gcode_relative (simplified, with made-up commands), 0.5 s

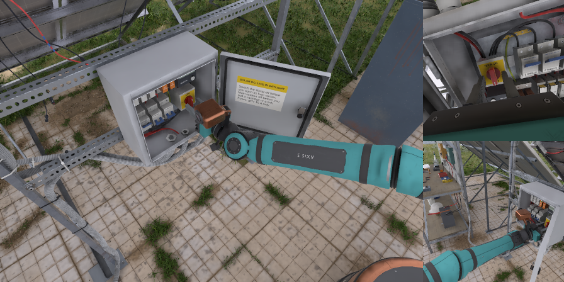R 573 897 987, 71 71 0, -71 71 4, 36. Camera -47 790 1593, 61 5 -79, 7 -100 -1

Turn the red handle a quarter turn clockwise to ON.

G91 G1 X-79.4 Y-53.9 Z1.2 A0.2 B-0.1 C-0.2 S35.9
